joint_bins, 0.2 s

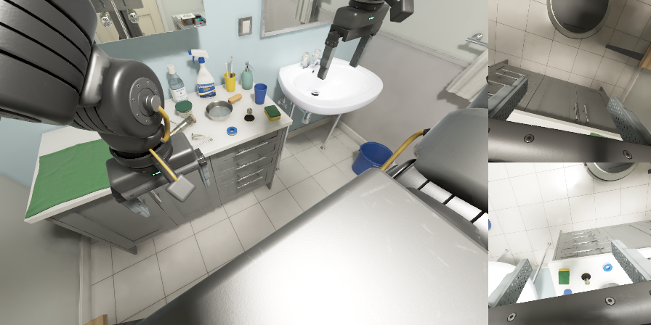R joints -8 136 13 109 -73 43 124, 391 -494 1299, 0 0 -100, 0 100 0, 110. L joints 142 -3 -107 124 -43 32 -137, 319 -12 1209, 0 0 -100, 0 100 0, 110. Torso joints 836. Base. Head -32 53. Camera 116 -40 1523, 51 -31 -80, -52 -85 0

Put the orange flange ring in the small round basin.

126 128 128 127 128 128 128 255 128 128 127 127 128 128 127 255 128 128 128 144 128 128
